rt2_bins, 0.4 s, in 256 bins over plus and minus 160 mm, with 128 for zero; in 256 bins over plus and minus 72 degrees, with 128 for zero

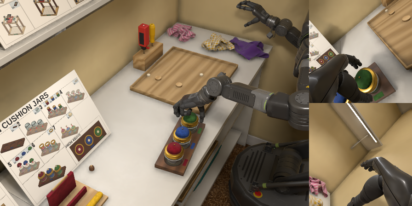R 410 -321 183, 89 -22 -41, 43 9 90, 96, tips 15 -12 123, 21 106 124, 4 106 125, -13 107 122, -28 104 102. L 397 455 83, 0 0 -100, -100 0 0, 80, tips 16 1 124, 23 -94 125, 6 -94 125, -10 -39 64, -22 -40 57. Base. Camera 44 1491 1025, 34 -70 -63, -90 -44 0

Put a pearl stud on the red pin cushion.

0 128 128 128 128 128 128 0 128 128 128 128 128 128 128 128 128 128 128 128 128 128 128 144 84 163 128 124 129 0 128 135 127 128 121 127 128 121 128 128 127 129 128 128 129 128 128 128
